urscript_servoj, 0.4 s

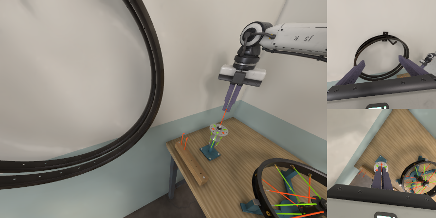R joints 121 30 -117 65 -62 93 62, 559 -248 1131, 0 0 -100, -54 -84 0, 4. L joints 51 143 52 85 -46 113 -126, 73 289 1564, 93 14 -34, 23 -94 26, 128. Torso joints 403. Base. Head 3 34. Camera 158 4 1391, 82 4 -57, 5 -100 0
servoj([2.1169, 0.5257, -2.0343, 1.1411, -1.0780, 1.6240, 1.0876]) # right
rq_move(247) # right
servoj([0.8981, 2.5020, 0.8995, 1.4837, -0.7999, 1.9689, -2.2054]) # left
rq_move(0) # left
set_torso([0.403])
set_base([0.000, 0.000, 0.0000])
set_head([0.0494, 0.6008])

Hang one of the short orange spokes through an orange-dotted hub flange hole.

servoj([2.0513, 0.5584, -2.0900, 1.2346, -1.1048, 1.4858, 1.1195]) # right
rq_move(255) # right
servoj([0.8991, 2.5010, 0.8995, 1.4858, -0.7996, 1.9687, -2.2043]) # left
set_base([0.000, 0.000, -0.0001])
